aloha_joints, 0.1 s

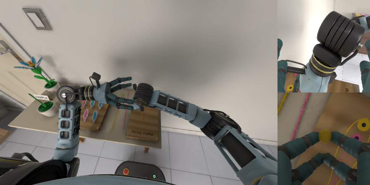R joints 57 13 -71 106 -139 93 -37, 443 63 48, 36 19 -91, 45 -89 0, 11, tips 18 -12 130, 19 15 131, -19 4 130, -19 -5 130. L joints 1 13 9 136 -87 81 -129, 380 81 235, 22 -97 -7, -97 -23 5, 112, tips 19 66 131, 19 -66 131, -19 -66 131, -19 66 131. Torso joints 605. Base. Head 7 48. Camera 131 11 522, 66 8 -75, 12 -99 0
[0.012, 0.227, 0.162, 2.370, -1.514, 1.420, -2.247, 1.00, 0.019, 0.066, 0.131, 0.019, -0.066, 0.131, -0.019, -0.066, 0.131, -0.019, 0.066, 0.131, 0.996, 0.219, -1.245, 1.855, -2.431, 1.627, -0.641, 0.10, 0.018, -0.012, 0.130, 0.019, 0.015, 0.131, -0.019, 0.004, 0.130, -0.019, -0.005, 0.130, 0.605, 0.000, 0.000, 0.000, 0.125, 0.846]

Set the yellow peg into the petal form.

[0.012, 0.227, 0.160, 2.368, -1.515, 1.419, -2.247, 1.00, 0.019, 0.066, 0.131, 0.019, -0.066, 0.131, -0.019, -0.066, 0.131, -0.019, 0.066, 0.131, 1.027, 0.276, -1.191, 1.864, -2.371, 1.633, -0.699, 0.00, 0.019, 0.011, 0.117, 0.019, -0.020, 0.110, -0.019, -0.026, 0.107, -0.019, 0.026, 0.107, 0.605, 0.000, 0.000, 0.000, 0.123, 0.846]
